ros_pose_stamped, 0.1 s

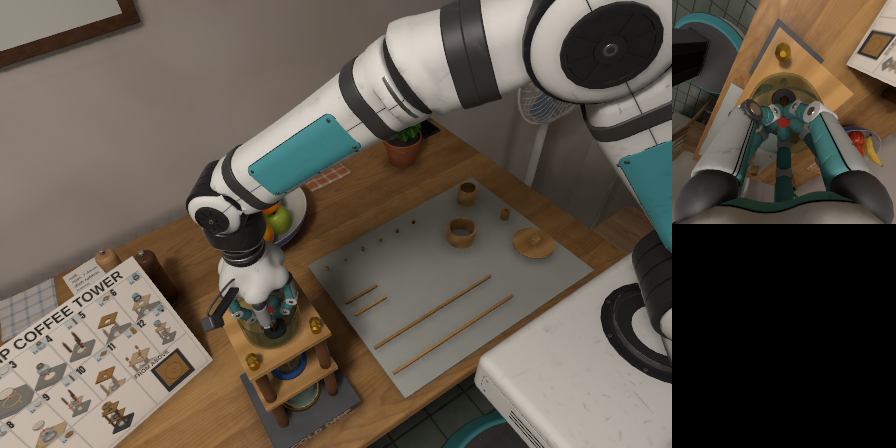R 422 407 333, 0 0 -100, 95 -31 0, 10, tips 0 -13 146, 12 -4 146, 7 10 147, -8 11 147, -13 -4 147. Base. Camera -6 464 949, 62 -29 -73, -51 -85 -10
pose: {position: {x: 0.4221, y: 0.4069, z: 0.3325}, orientation: {x: -0.811, y: -0.586, z: 0.001, w: 0.000}}
gripper: {position: 0.0102}
thumb: {thumb_x: 0.0000, thumb_y: -0.0129, thumb_z: 0.1463}
index: {index_x: 0.0117, index_y: -0.0039, index_z: 0.1463}
middle: {middle_x: 0.0074, middle_y: 0.0102, middle_z: 0.1469}
ring: {ring_x: -0.0083, ring_y: 0.0109, ring_z: 0.1467}
little: {little_x: -0.0133, little_y: -0.0040, little_z: 0.1469}
base: {forward: 0.0000, left: 0.0000, turn_left: 0.000}

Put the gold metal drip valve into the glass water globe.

pose: {position: {x: 0.4222, y: 0.4076, z: 0.3306}, orientation: {x: -0.811, y: -0.586, z: 0.001, w: 0.000}}
gripper: {position: 0.0000}
thumb: {thumb_x: -0.0010, thumb_y: -0.0010, thumb_z: 0.1393}
index: {index_x: -0.0055, index_y: 0.0021, index_z: 0.1353}
middle: {middle_x: -0.0052, middle_y: -0.0049, middle_z: 0.1342}
ring: {ring_x: 0.0024, ring_y: -0.0053, ring_z: 0.1347}
little: {little_x: 0.0057, little_y: 0.0037, little_z: 0.1340}
